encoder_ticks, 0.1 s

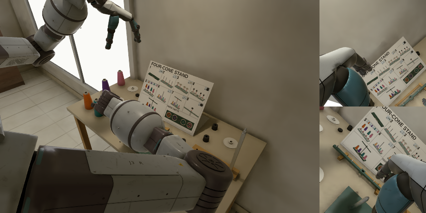R joints 78 20 -95 116 16 -85 77, 550 138 125, 13 -9 -99, 93 35 9, 85, tips 22 -13 152, 22 130 153, 8 54 93. L joints 67 51 -22 129 56 -109 45, 599 272 481, 0 0 -100, -100 0 0, 119, tips 21 14 152, 30 -130 154, 6 -130 154. Torso joints 520. Base. Camera 204 -492 789, 49 62 -61, 79 -61 1
2941,2281,965,3366,2233,1076,2919,85,22,-13,152,22,130,153,8,54,93,2809,2626,1793,3514,2683,810,2564,119,21,14,152,30,-130,154,6,-130,154,520,0,0,2048

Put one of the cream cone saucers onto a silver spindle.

2943,2275,972,3366,2242,1072,2917,84,22,-12,152,22,128,153,8,54,93,2808,2626,1793,3513,2683,810,2564,119,21,14,152,30,-130,154,6,-130,154,520,0,0,2048
